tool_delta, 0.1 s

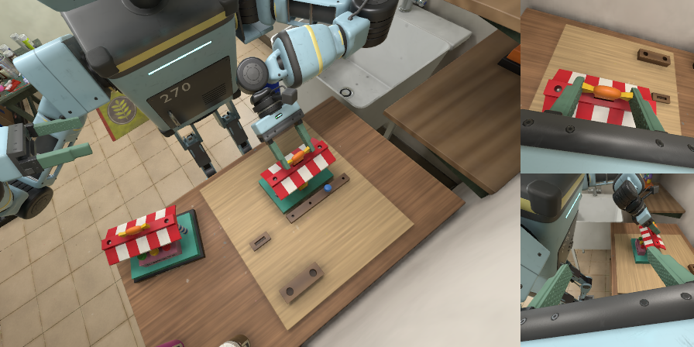R -398 331 272, 75 38 53, 64 -22 -74, 110. L 23 506 296, 45 64 -62, -81 0 -58, 65. Base. Camera 682, -12 89 45, 99 13 0

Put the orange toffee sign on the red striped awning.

R500500500 L496500504500500500497
